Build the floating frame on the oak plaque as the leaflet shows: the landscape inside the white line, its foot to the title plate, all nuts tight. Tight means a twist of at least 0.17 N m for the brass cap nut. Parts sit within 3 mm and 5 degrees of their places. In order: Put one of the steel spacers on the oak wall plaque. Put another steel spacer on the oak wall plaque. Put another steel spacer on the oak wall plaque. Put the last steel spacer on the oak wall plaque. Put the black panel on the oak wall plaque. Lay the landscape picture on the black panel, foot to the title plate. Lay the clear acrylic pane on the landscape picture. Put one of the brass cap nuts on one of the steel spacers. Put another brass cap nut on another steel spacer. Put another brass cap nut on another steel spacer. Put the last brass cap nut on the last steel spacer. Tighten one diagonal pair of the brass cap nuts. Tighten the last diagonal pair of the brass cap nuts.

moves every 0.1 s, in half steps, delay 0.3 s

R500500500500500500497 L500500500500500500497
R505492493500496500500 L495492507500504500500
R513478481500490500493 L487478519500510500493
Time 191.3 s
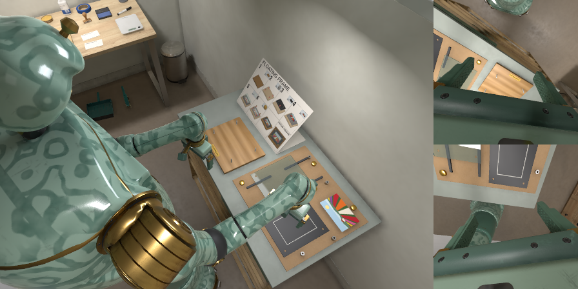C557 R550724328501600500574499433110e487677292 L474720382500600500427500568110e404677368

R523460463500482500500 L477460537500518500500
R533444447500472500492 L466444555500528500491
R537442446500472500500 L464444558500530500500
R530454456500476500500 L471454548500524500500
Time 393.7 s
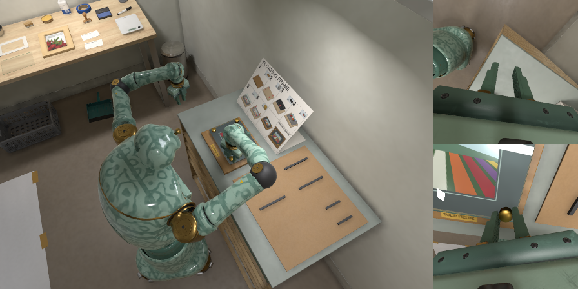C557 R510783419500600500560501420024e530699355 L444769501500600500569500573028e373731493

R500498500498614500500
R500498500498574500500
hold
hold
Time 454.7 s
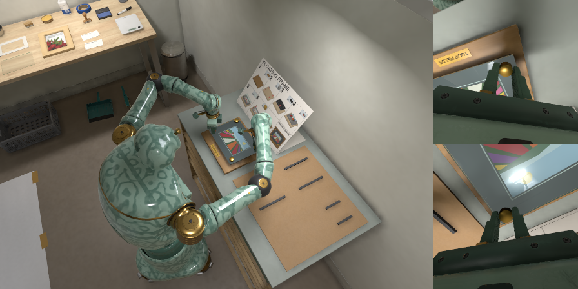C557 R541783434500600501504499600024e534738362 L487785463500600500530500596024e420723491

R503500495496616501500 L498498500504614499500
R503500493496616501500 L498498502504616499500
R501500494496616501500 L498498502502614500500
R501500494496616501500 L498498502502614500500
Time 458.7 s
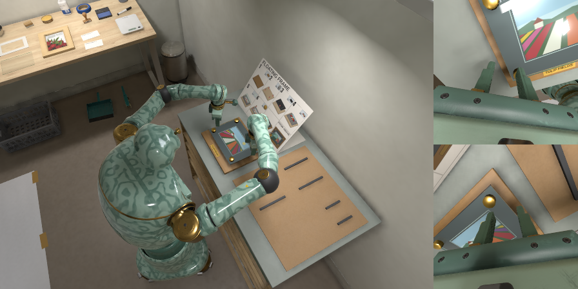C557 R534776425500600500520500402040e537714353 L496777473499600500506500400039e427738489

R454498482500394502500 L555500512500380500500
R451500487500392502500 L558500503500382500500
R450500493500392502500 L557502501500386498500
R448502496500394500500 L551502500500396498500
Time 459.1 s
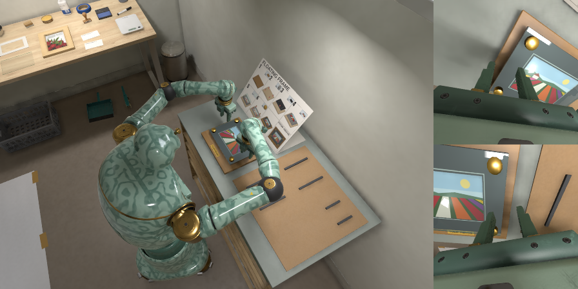C557 R526775420500600500583500445040e539719348 L506777478499600499581500441039e435731485

R449502498500402500500 L541502500500420500500
R455502498500412502500 L528500499502446500500
R465500499500432502500 L514500497502472500500
R477500498500454500500
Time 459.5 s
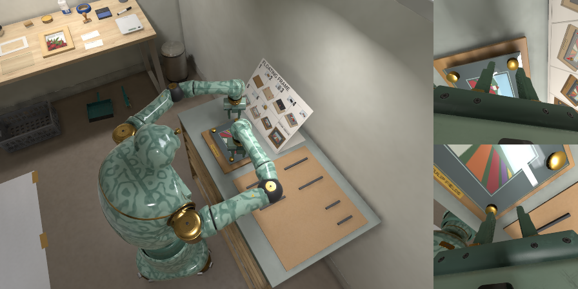C557 R515776419500600500598500519040e539724351 L517777478499600499599501511039e445727478

R487498498500478500500
R496500499
hold
hold
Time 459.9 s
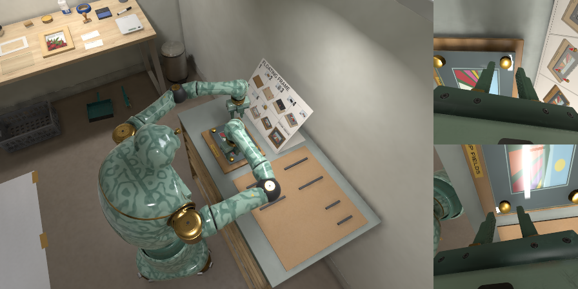C557 R510776419500600500585500553040e539727352 L518777478500600500597500524039e446727477

R498516500 L498516500
R498530502 L498532500
R498534502 L500536500
R500526500 L500526500
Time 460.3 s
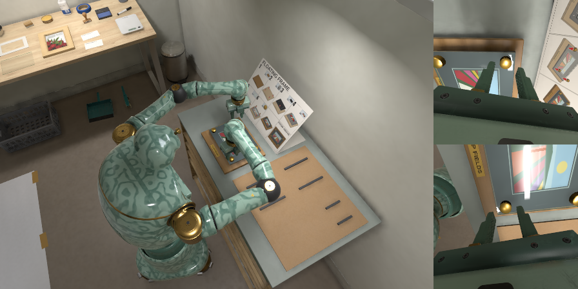C557 R510777419500600500585500553040e539728352 L518779478500600500597500523039e446727477

R498516498 L498514498
R498504498500500500460 L498502498500500498460
Re500508500 L500498500
hold
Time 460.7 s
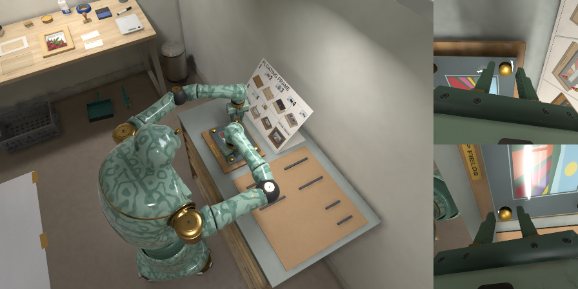C557 R510783419500600500585500553040e539732353 L518785478499600500597501523039e446731477

hold
R500498500500508500500 L500498500500508500500
R500498500500550498500 L500498500500550500500
R500498500500596498500 L500498500502596500500
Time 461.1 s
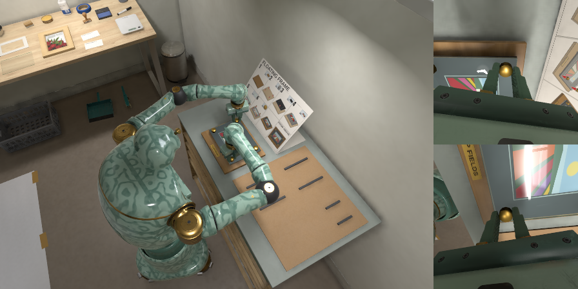C557 R510783419500600499585501553024e539733353 L518785478500600500597500523023e446731477

R500498500500618498500 L500498500502620500500
R500498498498624498500e499460496 L500498498502624500500
R500498498498626498500 L498500498502624498500
R500498498498626500500 L498500500500624498500
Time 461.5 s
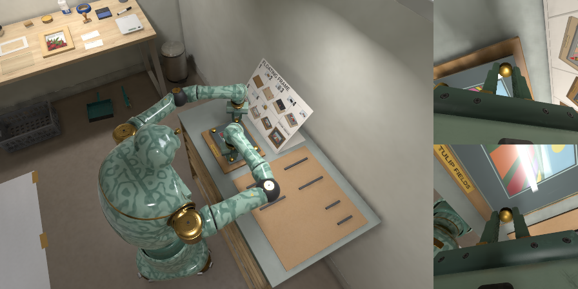C557 R510783419500600500599500510024e539729353 L518785479500600500598500479024e446733477

R500498500500626498500 L498500500500626500500
R500498500500616498500 L498500500502618500500
R498498500500574498500 L498500500500576498500
R498498498500530500500
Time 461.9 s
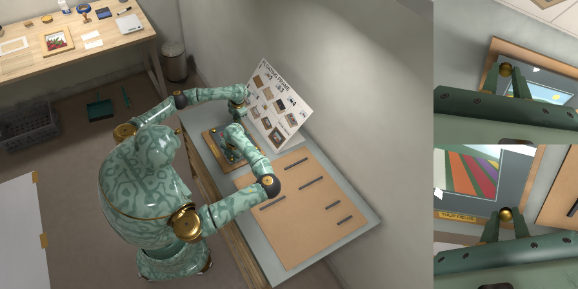C557 R510783419500600499562500421025e537718353 L519784478500600500534500406025e447739476

R498498500500506500500 L498500500500506500500
hold
R498498500500502500500 L498500500500504500500
R498498500500520500500 L498500500502522500500
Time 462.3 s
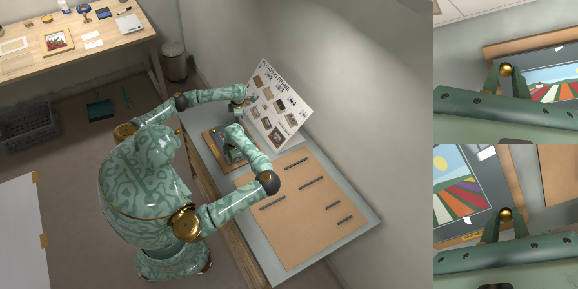C557 R510783419500600500532500405024e536714353 L519784478500600499501499400023e447741476

R498498500500538498500 L498500500502538500500
R498498500500530498500 L498500500500530500500
hold
hold
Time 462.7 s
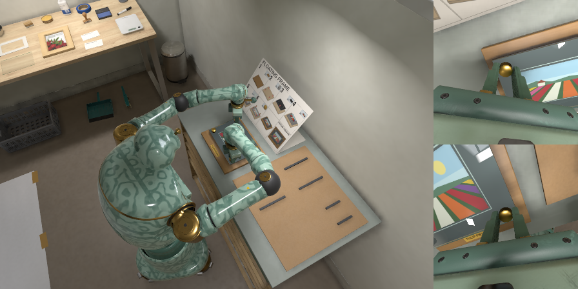C557 R510783419500600500520500402024e536713353 L519784478500600500487500401024e447741476

R498498500500502502516 L498500500500502502516
hold
hold
hold
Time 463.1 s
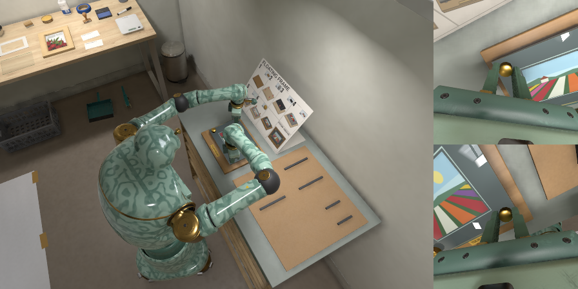C557 R510783419500600500514500401035e536712353 L518785478500600500483500402040e447742475

R500496498 L500496498
R502478500500498498500 L500482500
R508462500500490500500 L496466499500494498500
R533464500500454500500 L477460498500470498500e476470525
R561476501500416500500 L455468496500440500500
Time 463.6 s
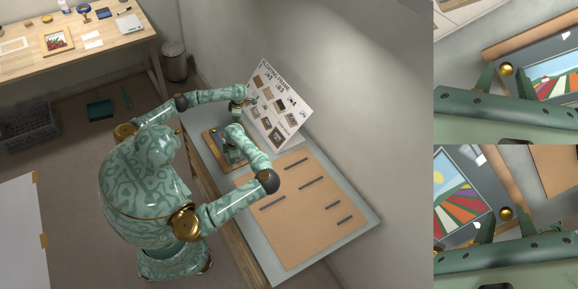C557 R510783419500600500514500401040e536712353 L518784478499600500482500402040e447741475

R577488508502394502500 L438480496500414500500
R578492516502386502500 L429490493498402500500
R574496525502382500500 L428496485496396501500
R568498538502384500500 L432498476496394503500
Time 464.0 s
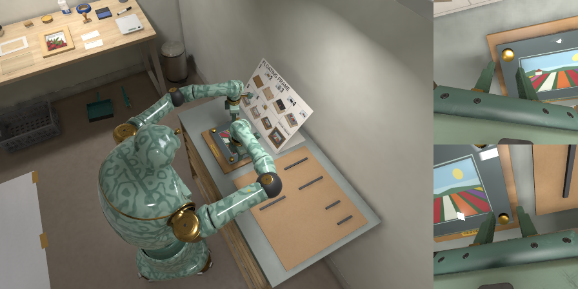C557 R521776420500600500562500421040e538715350 L511777478501600501520500402040e439735483

R560502548502388500500 L438502465498394502500
R551504551502398498500 L443502458498396502500
R535504542504422497500 L451502454496404501500
R522502528504448497500 L457502455496414501500
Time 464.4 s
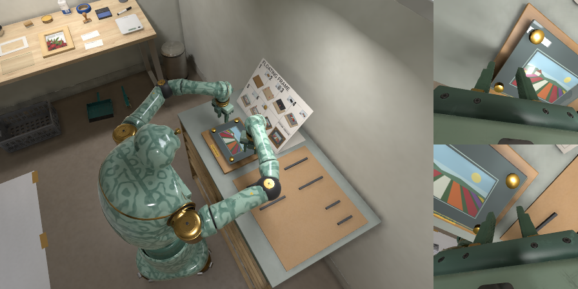C557 R536775427499600499600501493040e538726355 L497777473501600501582500443040e426729490

R511500514502472498500 L469502463498434500500
L479500475498456500500
L489500486498478502500
hold
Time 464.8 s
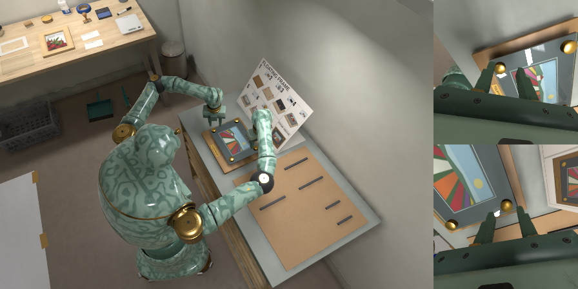C557 R542776433499600500594501535040e534730362 L488777465501600500600499501040e420723492

hold
R500498500 L500500500500500500500
hold
R500502500 L498502498
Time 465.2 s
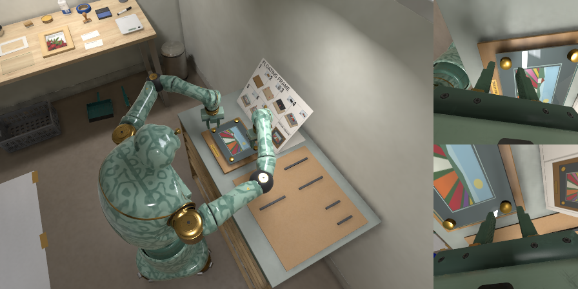C557 R542776433500600500594500535040e534730362 L487778463500600500599500511040e420722491

R498516502 L499514496
R496530503 L499530496
R498532502 L500534498
R500526500 L500526500
R498514498 L500514498
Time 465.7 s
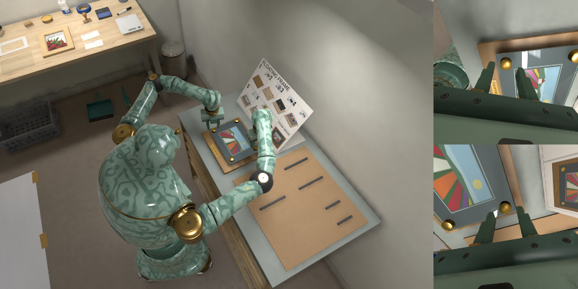C557 R542778434500600500594500535040e534732363 L487780463500600500599500511040e420724492

R498504498500500500460 L500504498500500498460
hold
R500498500 L498498500500500500500
hold
